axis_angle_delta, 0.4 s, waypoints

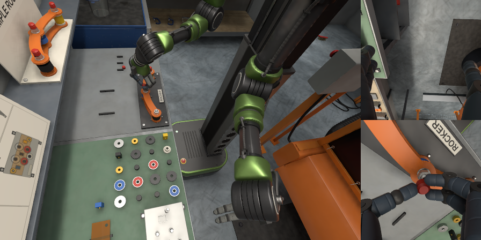R 403 -42 92, -7 7 -100, -72 69 10, 8, tips 0 -12 129, 12 13 131, -12 13 131. L 161 540 131, 3 8 -100, -100 7 -2, 126, tips 0 75 145, 12 -74 147, -12 -74 147. Base. Camera 419 519 702, -21 -49 -84, -97 20 12

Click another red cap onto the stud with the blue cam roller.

right position: -0.6 0.2 -0.3; rotation: 0.50 0.87 -0.01 0.8; gripper: 0.0; thumb: 0.0 0.7 -0.4; index: 0.0 -0.8 -0.5; middle: 0.0 -0.8 -0.4
left position: 0.1 0.0 0.0; rotation: -0.94 0.32 -0.10 0.1
base: 0.0 0.0 0.0
